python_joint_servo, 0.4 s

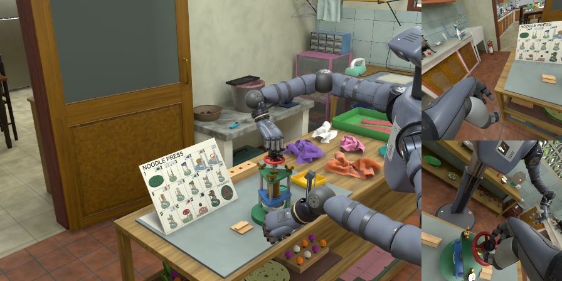R joints 96 36 -102 76 133 -90 -101, 512 -162 284, 0 0 -100, -74 67 0, 18, tips 15 24 124, 15 70 125, 6 44 74, -10 40 66, -22 39 59. L joints -19 73 10 130 58 -52 58, 442 300 234, 7 -42 -91, -98 -17 0, 15, tips 15 -26 124, 15 -68 125, 7 -43 74, -10 -40 66, -22 -39 59. Torso joints 786. Base. Camera 317 1412 978, 25 -89 -37, -97 -26 -3
right.servo_j([1.679, 0.621, -1.776, 1.328, 2.329, -1.565, -1.755])
right.gripper.move(0.018)
right.move_thumb(0.015, 0.024, 0.124)
right.move_index(0.015, 0.070, 0.125)
right.move_middle(0.006, 0.044, 0.074)
right.move_ring(-0.010, 0.040, 0.066)
right.move_little(-0.022, 0.039, 0.059)
left.servo_j([-0.324, 1.274, 0.177, 2.276, 1.007, -0.909, 1.021])
left.gripper.move(0.015)
left.move_thumb(0.015, -0.026, 0.124)
left.move_index(0.015, -0.068, 0.125)
left.move_middle(0.007, -0.043, 0.074)
left.move_ring(-0.010, -0.040, 0.066)
left.move_little(-0.022, -0.039, 0.059)
torso.move(0.786)
base.move(0.000, 0.000, 0.000)

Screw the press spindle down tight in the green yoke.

right.servo_j([1.684, 0.432, -1.802, 1.205, 2.192, -1.890, -2.312])
right.move_thumb(0.015, 0.025, 0.124)
right.move_index(0.015, 0.069, 0.125)
right.move_middle(0.006, 0.043, 0.074)
left.servo_j([-0.321, 1.274, 0.173, 2.278, 1.004, -0.909, 1.024])
left.move_middle(0.007, -0.044, 0.074)
left.move_little(-0.021, -0.039, 0.059)
